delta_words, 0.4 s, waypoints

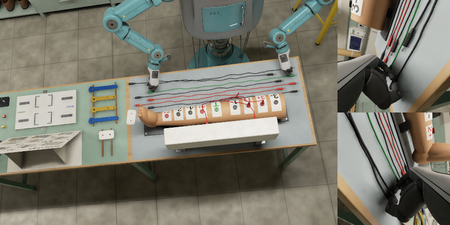R -341 1807 759, -46 89 0, 9 5 -100, 1, tips 17 33 107, 19 56 108, 7 44 66. L 414 1809 813, 45 89 2, -6 1 100, 1, tips 18 -35 106, 19 -58 107, 7 -45 63. Base. Camera 1808, -12 94 31, 99 13 0

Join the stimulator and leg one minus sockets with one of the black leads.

R right 9 up 27 near 1 tipnear 1 cw 1 tipright 1 close 1t501504498i501494498m500501497 L left 7 up 30 near 2 cw 2 close 1t500498499i500503500m500500500 B500500500
